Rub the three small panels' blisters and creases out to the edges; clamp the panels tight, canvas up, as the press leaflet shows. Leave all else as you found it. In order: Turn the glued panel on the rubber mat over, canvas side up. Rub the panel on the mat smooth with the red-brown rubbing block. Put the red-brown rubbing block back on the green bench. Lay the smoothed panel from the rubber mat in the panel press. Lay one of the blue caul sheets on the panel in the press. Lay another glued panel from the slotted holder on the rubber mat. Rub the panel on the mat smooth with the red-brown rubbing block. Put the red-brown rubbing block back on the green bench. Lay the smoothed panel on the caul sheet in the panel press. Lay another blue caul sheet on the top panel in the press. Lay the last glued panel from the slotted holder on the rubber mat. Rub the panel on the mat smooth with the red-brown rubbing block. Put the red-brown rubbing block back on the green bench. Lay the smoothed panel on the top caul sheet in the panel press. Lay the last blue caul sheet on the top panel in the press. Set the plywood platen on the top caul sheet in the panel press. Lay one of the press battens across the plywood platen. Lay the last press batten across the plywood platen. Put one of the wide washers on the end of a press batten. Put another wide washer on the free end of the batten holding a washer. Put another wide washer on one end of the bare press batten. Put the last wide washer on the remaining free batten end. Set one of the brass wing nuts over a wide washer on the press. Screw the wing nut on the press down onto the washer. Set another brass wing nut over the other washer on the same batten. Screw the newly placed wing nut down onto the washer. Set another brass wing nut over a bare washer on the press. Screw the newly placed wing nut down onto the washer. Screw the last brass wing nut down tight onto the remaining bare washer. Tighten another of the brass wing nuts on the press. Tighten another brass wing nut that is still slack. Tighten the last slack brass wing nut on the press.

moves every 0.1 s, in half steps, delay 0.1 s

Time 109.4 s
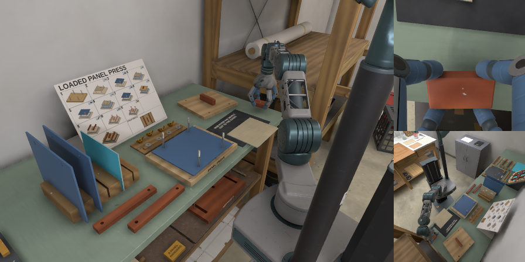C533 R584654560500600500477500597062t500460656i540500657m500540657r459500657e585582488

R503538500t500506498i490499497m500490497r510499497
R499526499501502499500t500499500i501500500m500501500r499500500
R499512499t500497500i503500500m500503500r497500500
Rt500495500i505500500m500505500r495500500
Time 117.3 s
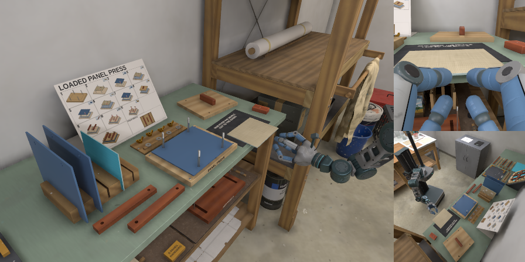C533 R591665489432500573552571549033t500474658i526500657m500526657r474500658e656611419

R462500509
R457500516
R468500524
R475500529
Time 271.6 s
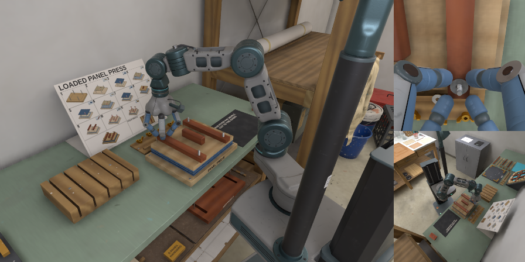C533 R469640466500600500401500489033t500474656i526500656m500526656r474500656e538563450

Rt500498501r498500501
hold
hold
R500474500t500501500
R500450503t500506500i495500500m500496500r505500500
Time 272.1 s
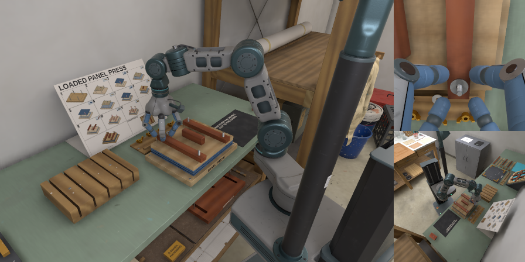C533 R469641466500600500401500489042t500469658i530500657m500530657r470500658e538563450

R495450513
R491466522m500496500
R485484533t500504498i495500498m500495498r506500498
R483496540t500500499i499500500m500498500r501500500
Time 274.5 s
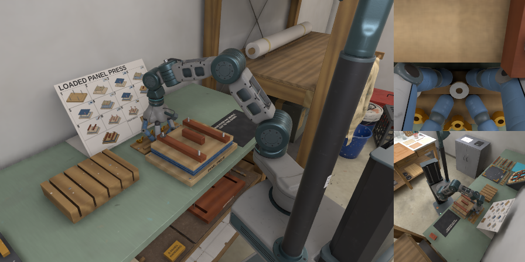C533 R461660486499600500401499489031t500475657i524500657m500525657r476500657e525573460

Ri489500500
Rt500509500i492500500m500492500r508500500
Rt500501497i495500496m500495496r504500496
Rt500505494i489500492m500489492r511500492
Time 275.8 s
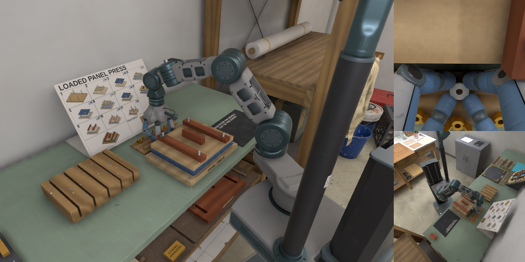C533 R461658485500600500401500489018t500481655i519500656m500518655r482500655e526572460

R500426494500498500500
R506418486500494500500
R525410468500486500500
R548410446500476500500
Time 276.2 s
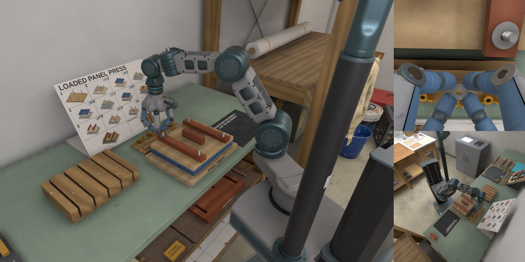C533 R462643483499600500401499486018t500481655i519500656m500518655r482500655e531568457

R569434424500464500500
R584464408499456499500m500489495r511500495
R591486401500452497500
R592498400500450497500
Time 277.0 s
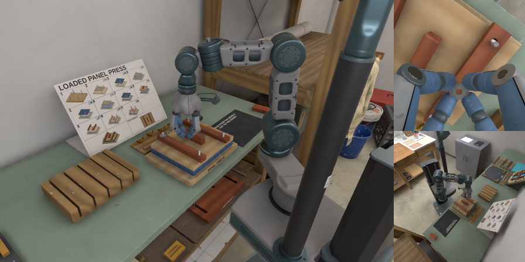C533 R494631449499600501425499434018t500481655i518500656m500518656r482500656e566556446

R541518456497478497500
hold
hold
R500502500
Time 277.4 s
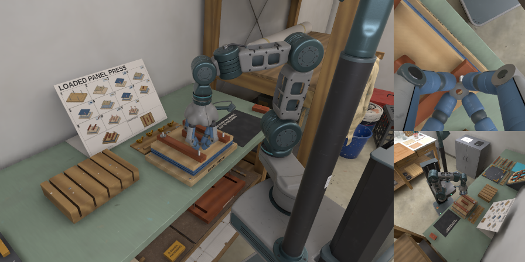C533 R503634438499600500438500422018t500481655i518500656m500518656r482500656e575556446

R501502499500500500500
hold
hold
R497512497499500499500
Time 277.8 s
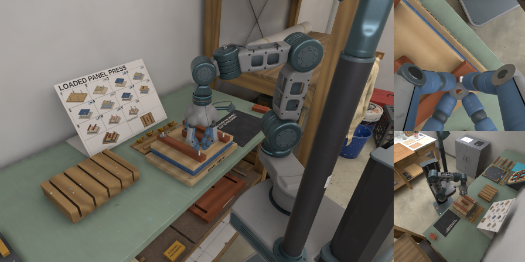C533 R504634438499600500438500422018t500481655i518500656m500518656r482500656e575556446

R494524497497500497500
R496526498
R499518499t500504498i490499495m500492496r509499496
R501514499t500501500i497500499m500497499r503500499
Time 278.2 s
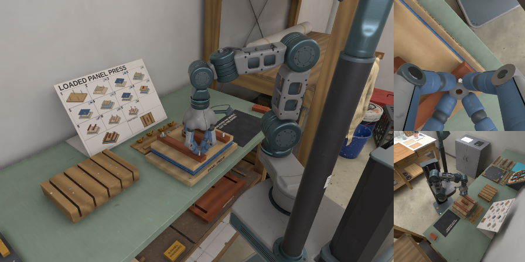C533 R503638438501600499438500422018t500481655i518500656m500518656r482500656e572556446

R500514500t500499500i501500500m500501500r499500500
Rt500497500i503500500m500503500r497500500
Rt500495500i505500500m500505500r495500500
R500500500t500491501i509500501m500510501r491500501
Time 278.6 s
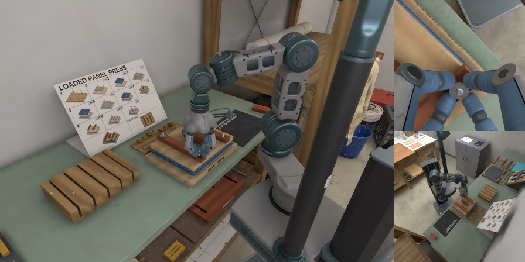C533 R503640438501600499438500422022t500479656i521500656m500520656r480500656e572556445

Rt500493501i508500501
Rt500496501r494500501
Rt500498501r495500501
Rr495500501
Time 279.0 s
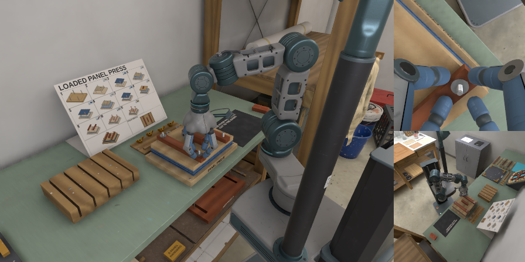C533 R503640438501600499438499422039t500471657i529500657m500529657r473500657e572556446

Ri501500500
Rr496500501
R501486501r496500501
R501460501
R492448518500508500500t500505500i495500500m500496500r504500500
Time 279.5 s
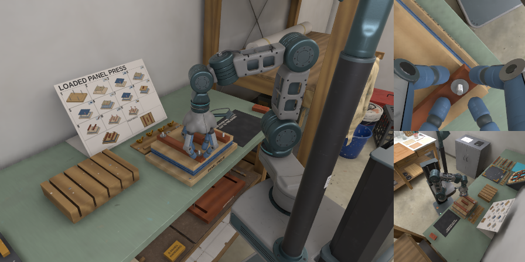C533 R503638438501600499438499422040t500470657i530500657m500529657r468500657e573556446

R476460547500518500500
R458480578500530500500r505500500
R446494597501538499500m500499500r502500500
R441502607501542499500t500505499i493500498m500494498r507500498
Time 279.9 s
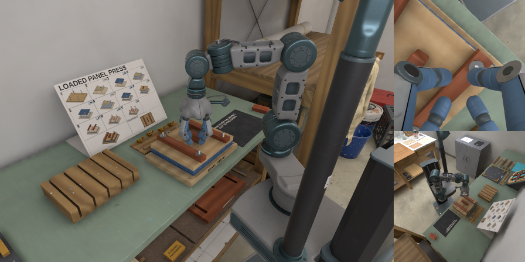C533 R497631449500600498426499433032t500475657i525500657m500526657r473500657e566556446

R438504610503542500500t500501500i499500500m500499500r502500500
R440508611501542501500t500499500i501500500e428522537
R440514608501542501500i503500501m500502501e428528543
R441528607504542502500
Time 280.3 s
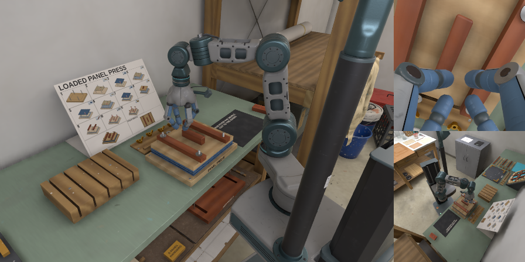C533 R485631469501600498411500454028t500476657i523500657m500524657r476500657e554559451

R440540603504540502500
R448556590501534501500
R461574572501528501500
R474566546503518503500
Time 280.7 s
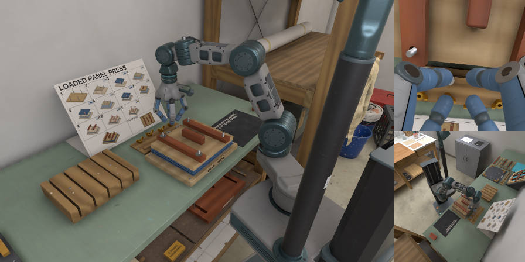C533 R473641493501600498401501483031t500475657i525500657m500525657r475500657e535568463

R487534518
hold
hold
hold
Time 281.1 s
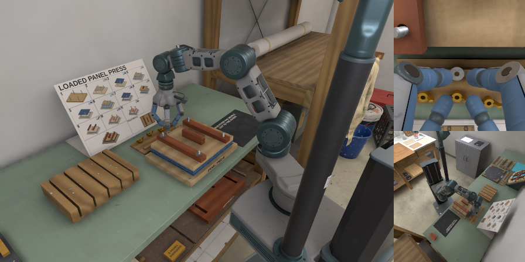C533 R470648497500600499401500489031t500475657i525500657m500525657r475500657e533570464

R503520500501500499500
R506538503
R506546503
R504542504
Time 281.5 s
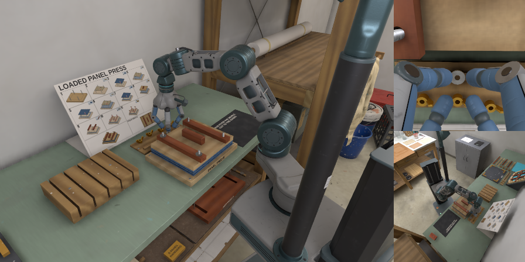C533 R471652497501600500401501489031t500475657i525500657m500525657r475500657e533571464

R501536501
R503530500
R501516499
hold
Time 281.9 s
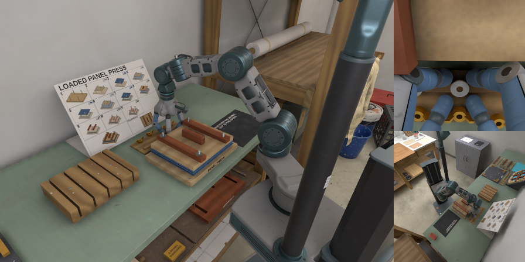C533 R471660497501600500401501489031t500475657i525500657m500525657r475500657e531572465

R501502499
Rt500511500i488500500m500489500r512500500
hold
Rt500510500m500489500r511500500
Rt500502497i496500496m500495496r505500496
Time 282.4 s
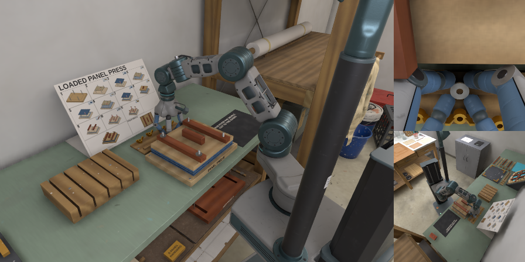C533 R471659497500600500401500489022t500480659i520500659m500521659r479500659e532572465

Rt500506494i490500492m500489492r511500492
Rt500509493i485500490m500484489r516500489
Rm500485491
Rt500508496i486500493m500486493r515500492
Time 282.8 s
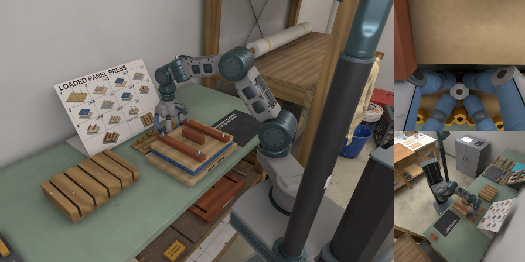C533 R471660497500600500401500489020t500481656i519500657m500520657r480500657e532572465

hold
Ri487500493r514500493
hold
hold
R500496500
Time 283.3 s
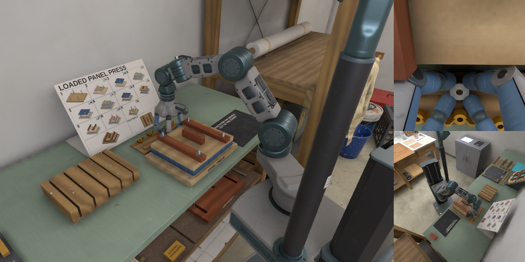C533 R471660497500600500401500489020t500481656i519500656m500520656r480500657e532572465

R499488499
R499466496
R497444494
R500426494
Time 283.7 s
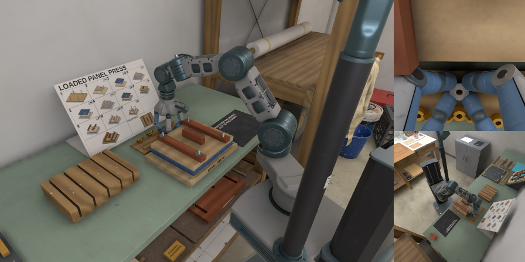C533 R471655497500600500401500489017t500482656i518500656m500518656r482500656e533571464

R510418490
R538414476
R568418461
R595438449
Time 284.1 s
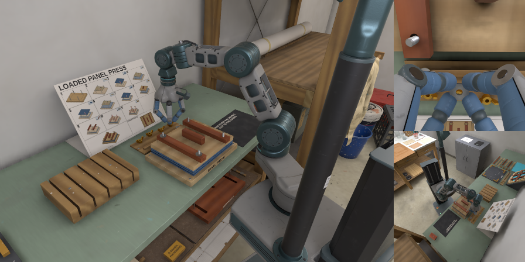C533 R476638493500600500401500489017t500482656i518500656m500518656r482500656e542564459

R609460444
R618482439
R619494437e626478464
R619498437
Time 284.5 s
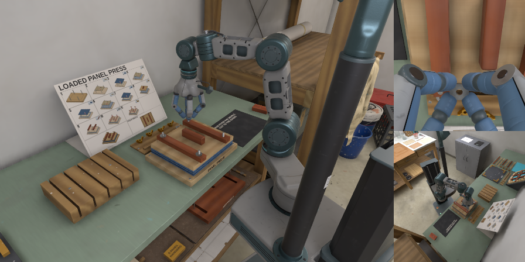C533 R496631483500600501401500489017t500482656i518500656m500518656r482500656e561558452

R619500437
R607512441
R589520452
R555516473
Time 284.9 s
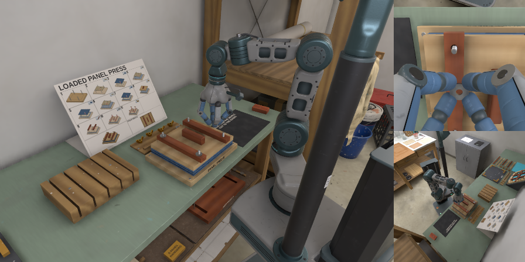C533 R522632469500600501401500489017t500482656i518500656m500518656r482500656e591556443

hold
R501502499t500505498i491500496m499491495r510500495
Rt500503498i494499497m499493496r508499496
Rt500503499m499493497
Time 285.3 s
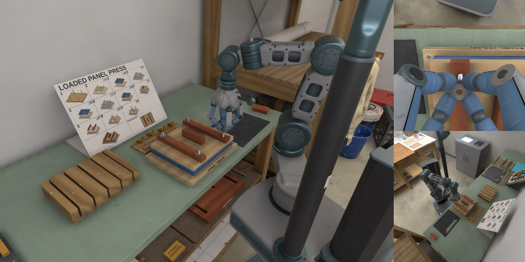C533 R527633467500600500401500489017t500482656i518500656m500518656r482500656e594557443

R499508499r508499496
R499524499501500501500i493499497m499494497r508499496
R500530497504500502500
R500522500
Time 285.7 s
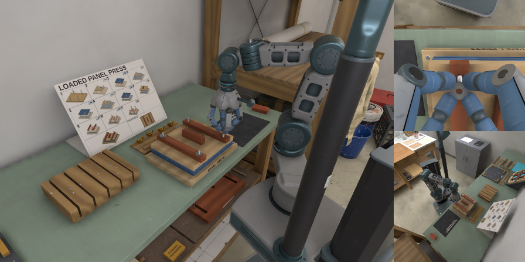C533 R527636467500600501401500489018t500481656i519500656m500518655r482500656e594557443

R500516500t500502499i496500499m500497499r504500499
R500516500t500501500i499500500m500500501r499500500
R500512500t500498500i502500500m500502500r498500500
Rt500495500i504500500m500504500r496500500
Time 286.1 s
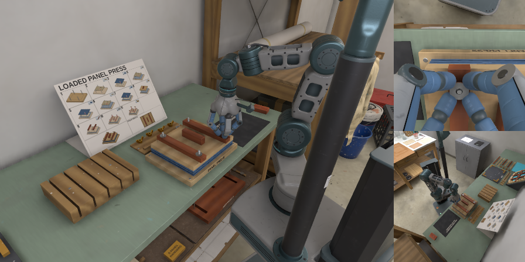C533 R527640467500600502401500489020t500480656i519500657m500519656r481500656e593557443

Rt500491500i509500500m500508500r492500500
Rt500492501i511500501m500509501r491500501
Ri512500501
Ri510500502m500504501
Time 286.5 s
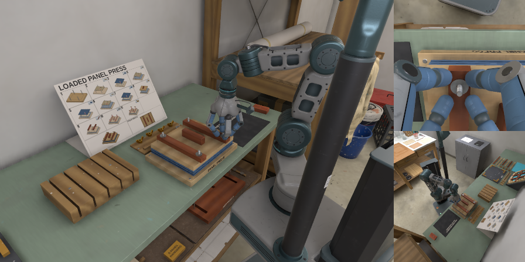C533 R527640467500600502401500489036t500472657i527500656m500527657r473500657e593557443

Ri502500501
Rt500499500i498500500
hold
R500496500i498500500m500501500
R500472500499500501500
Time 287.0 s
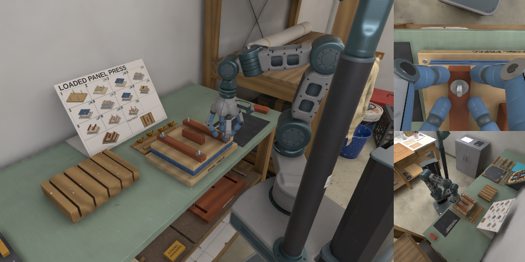C533 R527640467500600502401500489040t500470657i531500657m500529657r471500657e593557443

R496450504t500504500i495500500m500496500r504500500
R474454525
R449472548499502499500t500501500i499500500m500499500r500500501
R424488568t500503499i494500498m500495498r505500498
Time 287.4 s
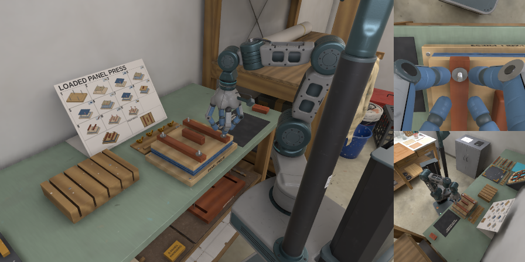C533 R523632470499600501401499489034t500473657i527500657m500526657r474500657e588556444

R413496579t500500501i499500500m500499500r499500500
R408498583t500504499i493500498m500494498r506500498
R407500582500500500500t500507497i489500496m500489496r511500496
R407500582t500501500i501500501m500502501r498500501
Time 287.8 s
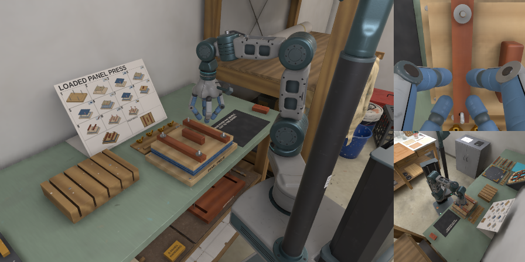C533 R505631486500600500401500490029t500475657i523500656m500523656r476500656e565558454

R408506583t500498501m500504502r497500502
R414528578
R424552565501500501500
R443576548
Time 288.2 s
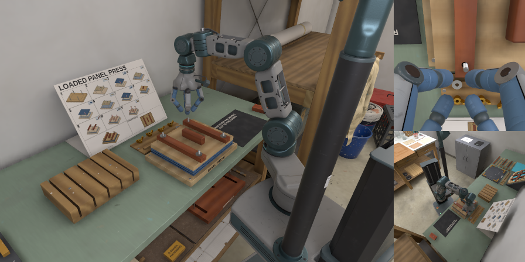C533 R487634502501600499401501490030t500475657i524500657m500524657r476500657e544565465

R464586531
R482560516
hold
hold
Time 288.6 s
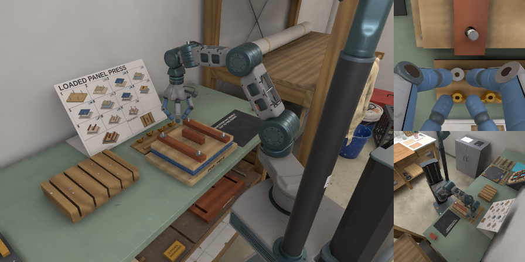C533 R480648508500600499401500490031t500475657i525500657m500525657r475500657e538570468

hold
hold
R501520501e504510507
R503538503e501514510
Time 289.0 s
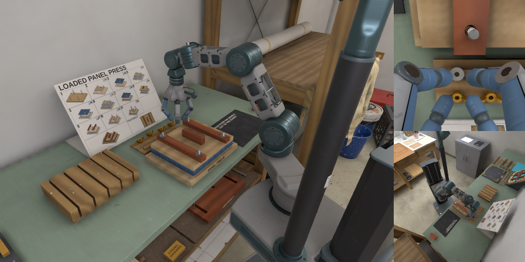C533 R480648508500600500401500490031t500475657i525500658m500525657r475500657e538570468

R504546504
R501542504
R501536501
R503530500
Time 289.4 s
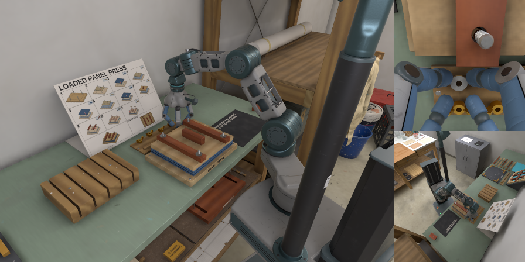C533 R480657509500600500401500490031t500475657i525500658m500525657r475500657e538573471

R501518501
hold
Rt500511500i488500500m500489500r512500500
R500504500
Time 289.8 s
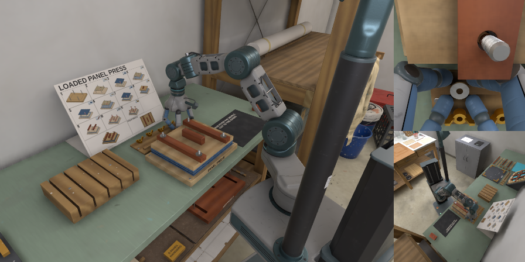C533 R480660509500600500401500490030t500475657i525500657m500525657r476500657e538573471

Ri491500500m500491500r508500500
Rt500502497i496500496m500496496r505500496
Rt500506494i489500492m500489492r511500492
Rt500509493i485500490m500485490r516500489
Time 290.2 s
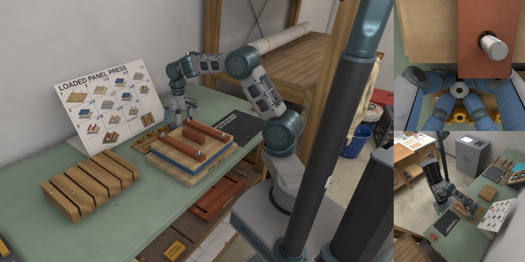C533 R481660509500600500401500490022t500480658i521500658m500520658r480500658e538573471

Rt500509495m500486492r515500492
Rt500508496i486500493m500487493r514500493
Ri487500493
hold
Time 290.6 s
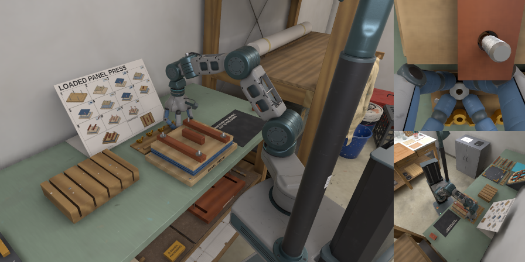C533 R480660509500600500401500490020t500480656i520500656m500519656r481500656e538573471

hold
R500498500
R500490500
R499468499
R496444496
R496430496
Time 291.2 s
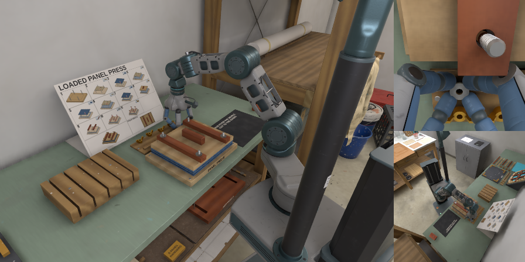C533 R480657509500600500401500490018t500481656i519500656m500518655r482500656e538572470

R499424493
R512422483
R525426474
R531440466
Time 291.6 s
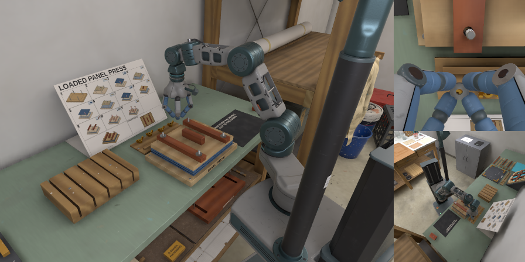C533 R481640506500600500401500490018t500481656i519500655m500518655r482500656e543567466

R531454466
R531472466
R532486467
R529504470
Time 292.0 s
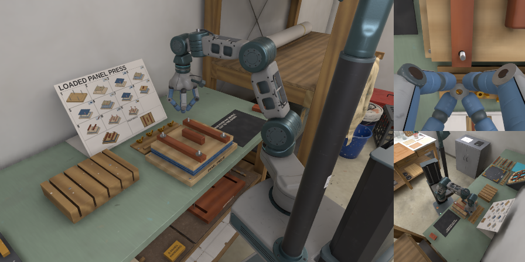C533 R487632500500600500401500490018t500481656i519500655m500518655r482500656e549563461

R523518475
R513516485
Ri488499495m500490495r512499494
hold
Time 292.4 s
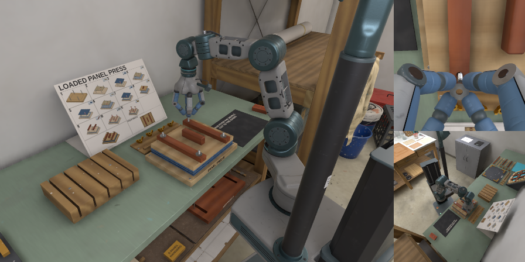C533 R492634495500600500401500490018t500481656i519500655m500518655r482500656e554561458

Ri488499495r512499494
Ri488499494r512499494
R500504500i488499494r512499494
R500512500i488499494r512499494
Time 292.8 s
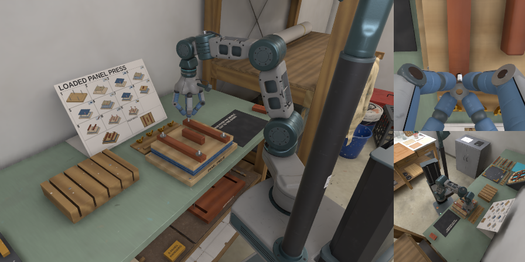C533 R492634495500600500401500490018t500481656i519500656m500518655r482500656e554561458

R500518500i488499494r512499494
R501518501499500499500i488498494r512498494
R501516501i488498494r512498494
R499516501i488498494r512498494
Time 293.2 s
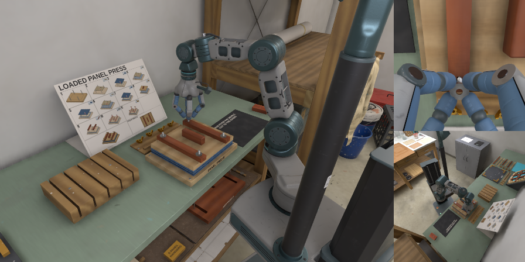C533 R492637495501600499401500490018t500481656i519500656m500518655r482500656e553561459

R500516500t500503499i494499497m500495498r506499497
R500516500t500499500i501500500m500499500r501500500
R500512500t500498500i502500500m500502500r498500500
R500506500t500496500i504500500m500504500r496500500
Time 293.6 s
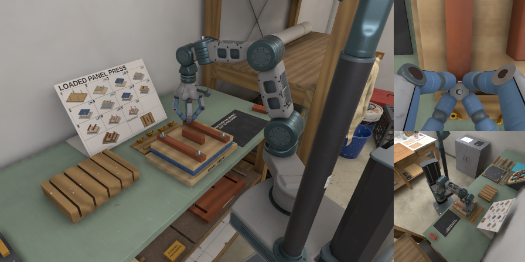C533 R492640495501600499401501490020t500480656i520500656m500519656r482500656e553561460

Rt500493500i508500500m500508500r490500500
Rt500492501i510500501m500511501r488500501
Rt500492502i511500502m500512502r487500502
Rt500494502
